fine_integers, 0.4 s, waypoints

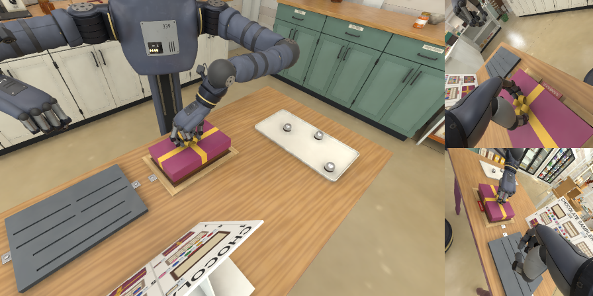R 501 -300 179, 0 0 -100, 50 87 0, 0, tips 17 35 107, 18 58 108, 7 43 74, -10 40 66, -21 39 60. L 496 9 64, 2 4 -100, -13 99 4, 40, tips 15 -19 124, 24 -74 125, 6 -75 125, -11 -42 56, -22 -42 51. Base. Camera 966 -67 515, -64 26 -72, 33 94 4
50052,-29987,17892,-8103,-30346,-18,44,1725,3518,10674,1829,5813,10812,654,4312,7390,-1009,4010,6581,-2110,3875,5964,49636,861,6392,-1985,31081,630,4043,1496,-1893,12431,2360,-7394,12512,647,-7477,12507,-1055,-4229,5609,-2204,-4159,5146,0,0,0

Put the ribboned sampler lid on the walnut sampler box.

50044,-29960,17920,-8104,-30348,-18,97,1716,3523,10674,1822,5803,10811,645,4393,7377,-1020,4040,6528,-2157,3954,5889,49754,1074,6021,-1986,31297,326,2584,1598,-3378,12153,2275,-6551,12350,624,-6831,12339,-1029,-4219,5608,-2133,-4070,5228,-22,2,-2
